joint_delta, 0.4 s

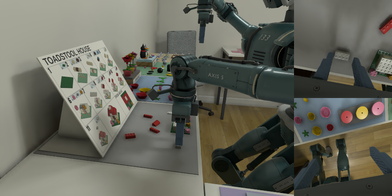R joints 133 53 -96 116 -54 104 -114, 329 -208 258, 0 0 -100, 0 -100 0, 110. L joints 88 78 -90 116 89 -89 39, 384 357 30, 0 0 -100, 2 -100 0, 41. Torso joints 254. Base. Camera 367 942 363, 18 -92 -35, -98 -20 1

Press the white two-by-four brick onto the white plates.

L483501492494486520498500 B500500500
